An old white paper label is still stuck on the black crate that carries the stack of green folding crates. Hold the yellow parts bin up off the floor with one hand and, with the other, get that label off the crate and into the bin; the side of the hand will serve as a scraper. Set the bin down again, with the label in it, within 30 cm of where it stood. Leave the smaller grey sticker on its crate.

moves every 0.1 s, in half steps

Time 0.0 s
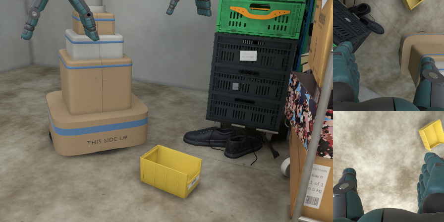C522 R425539490500600501591500542157t500404681i543593684m514593684r486593684l457593684e380492557 L528528642500600499409500458156t500597680i543407683m514407683r486407683l457407683e549429716

R498496501 L498494505t500499500i500501500m500501500r500501500l500501500
R498498505502502499500t500506500i500494500m500494500r500494500l500494500 L490498499496492505500t500494500i500506500m500506500r500506500l500506500
R499500514505506497500t500511500i500489500m500489500r500489500l500489500 L476506486490478510500t500488500i500512500m500512500r500512500l500512500
R499504523511512494500t500511500i500489500m500489500r500489500l500489500 L466512475488468516500t500488500i500512500m500512500r500512500l500512500
R500506530515516494500t500510499i500489500m500489500r500489500l500489500 L463516470488462520500t500490500i500511500m500511500r500511500l500511500
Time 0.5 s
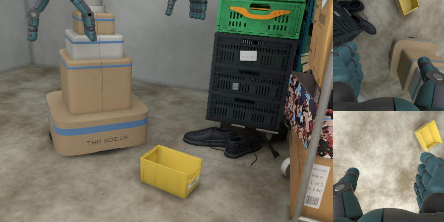C522 R425540494503600507593495536143t500414681i543582684m514582684r486582684l457582684e380492558 L523531637491599492419488443141t500586681i543419684m514419684r486419684l457419684e548440720

R501506531515518494500t500509499i500489500m500489500r500489500l500489500 L465518464490458524500t500490499i500511500m500511500r500511500l500511500
R501506531515518494500t500510499i500489499m500489499r500489499l500489499 L466520459492454527500t500490500i500511500m500511500r500511500l500511500
R499506532516518491500t500510499i500490499m500490499r500490499l500490499 L466520455492452532500t500490500i500511500m500511500r500511500l500511500
R500506534516518491500t500510500i500489500m500489500r500489500l500489500 L469520451493450533500t500490500i500511500m500511500r500511500l500511500
R500508534517516493500t500511500i500488500m500488500r500488500l500488500 L473518446496450534500t500490500i500511500m500511500r500511500l500511500
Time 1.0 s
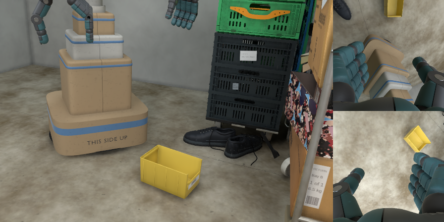C522 R426543503511597520597485518114t500427681i543566684m514566684r486566684l457566684e376495559 L514537624470592476460465415113t500573681i543435684m514435684r486435684l457435684e540471723

R502508533517516493500t500511500i500488500m500488500r500488500l500488500 L477518444498452535500t500490500i500511500m500511500r500511500l500511500
R502508533517518493500t500511500i500488500m500488500r500488500l500488500 L480518442499452537500t500490500i500511500m500511500r500511500l500511500
R499506532517518493500t500511500i500488500m500488500r500488500l500488500 L482518442499452539500t500490500i500511500m500511500r500511500l500511500
R499506532517518493500t500511500i500488500m500488500r500488500l500488500 L486518440500452541500t500490500i500511500m500511500r500511500l500511500
R500508534516518491500t500511500i500488500m500488500r500488500l500488500 L490518439502454542500t500490500i500512500m500512500r500512500l500512500
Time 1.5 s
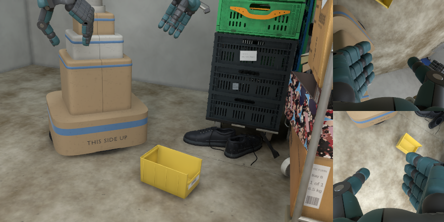C522 R427545512521592532598478498082t500441681i543548684m514548684r486548684l457548684e372498561 L509543607452577458516461409084t500560681i543451684m514451684r486451684l457451684e528494717

R502506533516516491500t500511500i500488500m500488500r500488500l500488500 L494518439502454542500t500490500i500512500m500512500r500512500l500512500
R500508534517516493500t500511500i500495500m500495500r500495500l500495500 L497518440502454542500t500490500i500512500m500512500r500512500l500512500
R502506533517518493500t500512500i500495500m500495500r500495500l500495500 L500516445502454542500t500489500i500506500m500506500r500506500l500506500
R500508534517518493500t500507500i500499500m500499500r500499500l500499500 L505516445501454545500t500489499i500506499m500506499r500506499l500506499
R500506534514518492500t500505499i500495499m500495499r500495499l500495499 L508518448501454545500t500488499i500504499m500504499r500504499l500504499
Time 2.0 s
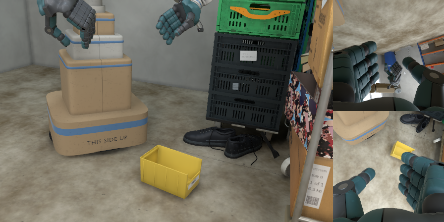C522 R428548521533585540594474478060t500454681i543540684m514540684r486540684l457540684e366503565 L509548590445555437566483427058t500547681i543463684m514463684r486463684l457463684e518507710

R500508534514518492500t500502500i500498500m500498500r500498500l500498500 L510520451501456545500t500488500i500504500m500504500r500504500l500504500
R500508534517516493500t500503500 L515518456502454546500t500495499i500503500m500503500r500503500l500503500
R500508534517516493500t500511498i500496499m500496499r500496499l500496499 L518518458502454546500t500498500i500501500m500501500r500501500l500501500
R500506534517518493500t500503500i500501500m500501500r500501500l500501500 L521518464501454547500t500498500i500501500m500501500r500501500l500501500
R500508534516518491500t500504500i500499500m500499500r500499500l500499500 L524518469501454547500t500490498i500504499m500504499r500504499l500504499
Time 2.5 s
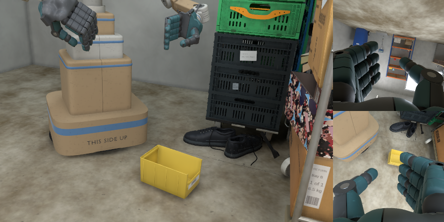C522 R429550530546576546587473458051t500460680i543536683m514536683r486536683l457536683e359509572 L514554577456532416590522462048t500540680i543466683m514466683r486466683l457466683e507516706

R500508534516518491500t500499501i500502501m500502501r500502501l500502501 L528518476501452547500t500497500i500499500m500499500r500499500l500499500
R501508536517518493500 L530518479499452548500t500495499i500501500m500501500r500501500l500501500
R501508536517516493500i500501500m500501500r500501500l500501500 L532520483499452548500t500501501i500498501m500498501r500498501l500498501
R501508536516516491500 L534520484499452548500i500499500m500499500r500499500l500499500
R501508536516518491500 L538518486497454549500i500499500m500499500r500499500l500499500
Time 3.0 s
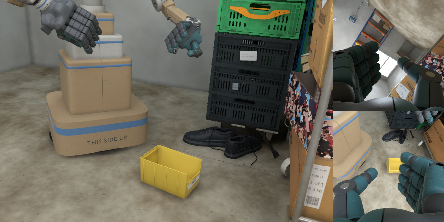C522 R430553539558566547576475440054t500459681i543538684m514538684r486538684l457538684e353515580 L524559571486517403577564500044t500537680i543466684m514466684r486466684l457466684e495521704

R500506534516518491500 L537518489497454549500
R502506533517518493500 L537518489496452548500
R501508536515518494500 L538518491496452548500
R501508536514516492500 L539518492495454550500
R501508536516516491500 L539516492495454550500
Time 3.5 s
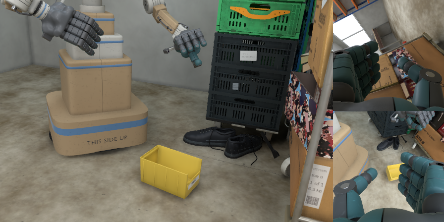C522 R430556549570555545563481425054t500458681i543538683m514538683r486538683l457538683e346520591 L536565568521515403532592521045t500537681i543466683m514466683r486466683l457466683e484525700

R503506530515516494500 L537516493495454550500
R501504522512512496500 L536514492494454549500
R500500513505506497500 L535512493494454549500
L533512494495456550500
L529512495495456550500
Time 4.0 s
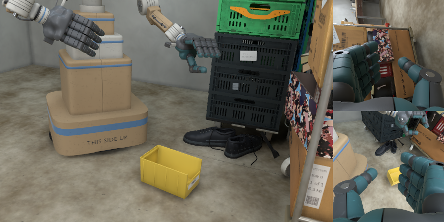C522 R431557553575550543557485419054t500458681i543538683m514538683r486538683l457538683e344522598 L546571566549528418475595518045t500537681i543466683m514466683r486466683l457466683e477527692

L525510496495456550500
L520508498497456549500
L515506499496458548500
L509506500496458548500
L500504500496458548500
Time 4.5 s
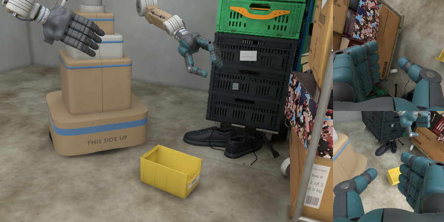C522 R431557553575550544557485419054t500458681i543538683m514538683r486538683l457538683e344522598 L550576566559553438430571494045t500537681i543466683m514466683r486466683l457466683e476528682

L489502501498456547500
L482504505498456547500
L475500504498456547500
L470500507499456544500
L464498508500456543500
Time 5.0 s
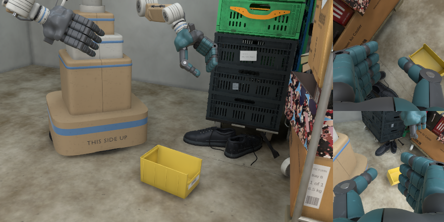C522 R431557553575550544557485419054t500458681i543538683m514538683r486538683l457538683e344522598 L543578567551576460416535459045t500537681i543466683m514466683r486466683l457466683e477528672

L459496508502456542500
L456494508503456539500
L453494510502456538500
L454492511503458535500
L454488511505460531500
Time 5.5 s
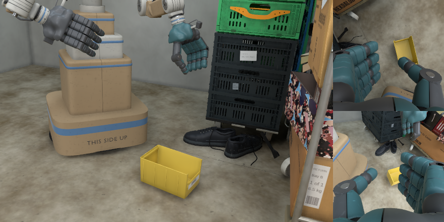C522 R431557553575550544557485419054t500458681i543538683m514538683r486538683l457538683e344522598 L530578570532592479433507426045t500537681i543466683m514466683r486466683l457466683e479526662

L455488509507464530500
L456488508508468527500
L472490506506478519500
L488494504502490508500
hold
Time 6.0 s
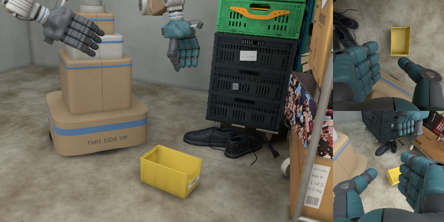C522 R431557553575550544557485419054t500458681i543538683m514538683r486538683l457538683e344522598 L522576572519598489449500414045t500537681i543466683m514466683r486466683l457466683e481525657

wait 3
R499496503 L501494502
R499494503
hold
hold
R501498502
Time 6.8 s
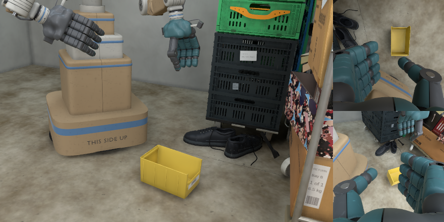C522 R431556553575550544557485419054t500458681i543538683m514538683r486538683l457538683e344522598 L522576572519598489449500414045t500537681i543466683m514466683r486466683l457466683e481525657

R501500502 L501500502
R501506502e504508495 L501506502e506506494
R499514503e502518495 L499516503e506518494
R499522503e502528495 L499524503e506526494
R499530503e502534495 L499530503500500500500e506534494
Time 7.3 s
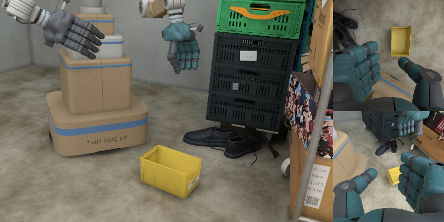C522 R431560553575550544557485419054t500458681i543538683m514538683r486538683l457538683e343526598 L522580572519598489449500414045t500537681i543466683m514466683r486466683l457466683e482528657

R501538502e502540495 L499538503e506540494
R501544502e503542494 L499544503e504542495
R498546501e503542494 L500546500500500500500e504542495
R498544501e502542495 L500544500e506542494
R499542503e502542495 L499542503e505542497
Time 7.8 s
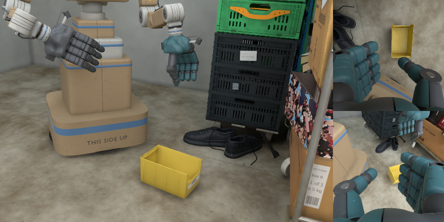C522 R431573553575550544557485419054t500458681i543538683m514538683r486538683l457538683e343537598 L522593572519598490449501414045t500537681i543466683m514466683r486466683l457466683e482540657

R501536502e501540493 L499536503e505542497
R501534502e501540493 L499536503e507542496
R499538503e501542493 L499538503e506542494
R499540503e501542493 L501540502e506542494
R499536503502500499500e501540493 L500538500500500500500e506542494
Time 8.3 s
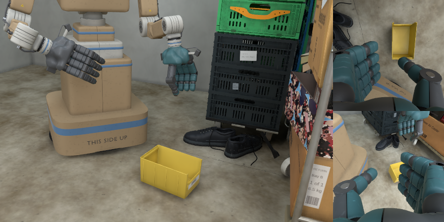C522 R431585553575550544557485419054t500458681i543538683m514538683r486538683l457538683e342549598 L522604572519598490449501414045t500537681i543466683m514466683r486466683l457466683e482552657

R499534503e500540491 L498536501e506542494
R501538502e501542493 L498536501e504542495
R501538502e501542493 L501536502e507542496
R501536502e499542494 L501536502e507542496
R498536501e499542494 L498538501e506542494
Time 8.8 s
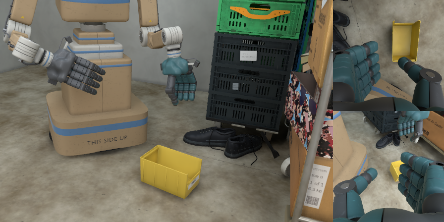C522 R431596553575549544557485419054t500458681i543538683m514538683r486538683l457538683e341561597 L522616573519598490449501414045t500537681i543466683m514466683r486466683l457466683e483565657

R498538501e498542492 L498538501e506542494
R500538500e501542493 L501538502e507544496
R501538502e501542493 L501540502e507544496
R501536502e499542494 L499538503e507544496
R501536502e498542492 L500534500e507544496
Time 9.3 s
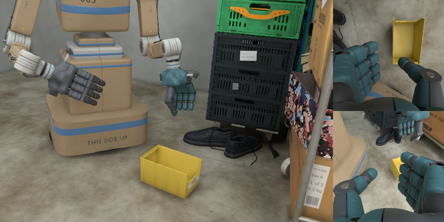C522 R431608553575550544557485419054t500458681i543538683m514538683r486538683l457538683e339572596 L522627573518598490449501414045t500537681i543466683m514466683r486466683l457466683e484577657

R501538502e501542493 L500538500e506544494
R499538503e498542492 L500540500e507542496
R498536501e498540492 L500538500e507542496
R500536500e498540492 L501536502e507542496
R500536500e498540492 L501534502e507542496
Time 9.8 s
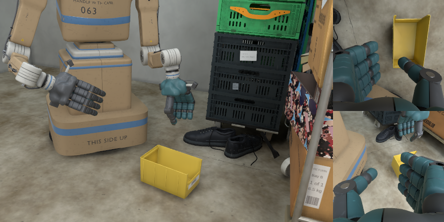C522 R431619553575550544557485419054t500458681i543538683m514538683r486538683l457538683e338583595 L522638573519598490449501414045t500537681i543466683m514466683r486466683l457466683e484589657

R501536502e498540492 L500534500e507542496
R501534502e498540492 L500534500e507542496
R500532500e497540490 L500532500e507542496
R500524500e493538488 L501524497e509542495
R502516499e494530489 L501518497e508534493
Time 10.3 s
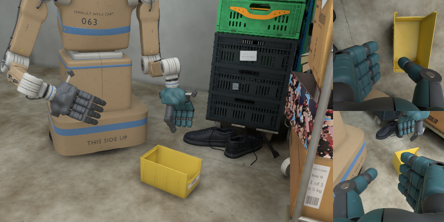C522 R431628553575550544557486419054t500458681i543538683m514538683r486538683l457538683e336594594 L522648572519598490449501414045t500537681i543466683m514466683r486466683l457466683e486601657

R502510499497500499500e500520491 L500510500e505520497
R500502500 L500500500497500499500
hold
hold
hold
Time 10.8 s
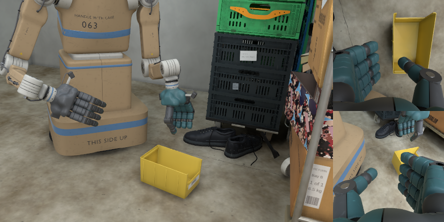C522 R431630553575550543557484419054t500458681i543538683m514538683r486538683l457538683e335596593 L522649572519597488449500414045t500537681i543466683m514466683r486466683l457466683e486604657

hold
L501520493t500497500i500502500m500502500r500502500l500502500
L500546484501502502500t500497499i500501500m500501500r500501500l500501500
L498568476t500490497i500504499m500504499r500504499l500504499
L497582474500502500500t500499500i500501500m500501500r500501500l500501500
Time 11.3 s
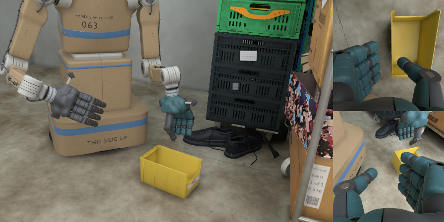C522 R431630553575550543557484419054t500458681i543538683m514538683r486538683l457538683e335596593 L522658568518598489448500414041t500534680i543468683m514468683r486468683l457468683e486604655

L498592483t500492498i500503499m500503499r500503499l500503499
L498592492t500501501i500501500m500501500r500501500l500501500
L498582496t500496499
L500570500t500490497i500504499m500504499r500504499l500504499
L499550503t500500501i500499500m500499500r500499500l500499500
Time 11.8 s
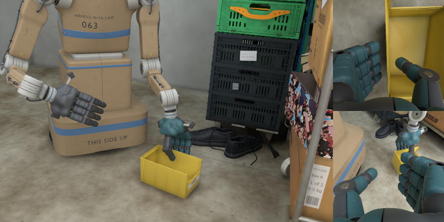C522 R431630553575550543557484419054t500458681i543538683m514538683r486538683l457538683e335596593 L522682565518598490448501415033t500529679i543470683m514470683r486470683l457470683e485603651

L499530503t500504502i500500501m500500501r500500501l500500501
L498512501t500506502
hold
hold
Lt500498500i500503500m500503500r500503500l500503500
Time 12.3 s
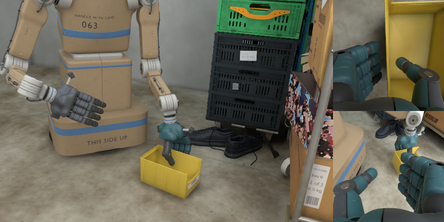C522 R431630553575550543557484419054t500458681i543538683m514538683r486538683l457538683e335596593 L522687566518598489448500415036t500532680i543470684m514470684r486470684l457470684e485603650

Lt500496500i500505500m500505500r500505500l500505500
Li500505500m500505500r500505500l500505500
Lt500496500i500505500m500505500r500505500l500505500
Lt500496500i500505500m500505500r500505500l500505500
Lt500496500i500505500m500505500r500505500l500505500
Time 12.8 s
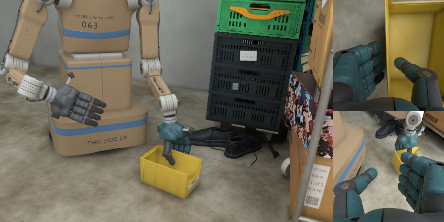C522 R431630553575550543557484419054t500458681i543538683m514538683r486538683l457538683e335596593 L522687566518598489448500415024t500527680i543477684m514477684r486477684l457477684e485603650

Lt500496500i500505500m500505500r500505500l500505500
Lt500496500i500505500m500505500r500505500l500505500
Lt500496500i500505500m500505500r500505500l500505500
Lt500496500i500505500m500505500r500505500l500505500
Lt500496500i500505500m500505500r500505500l500505500
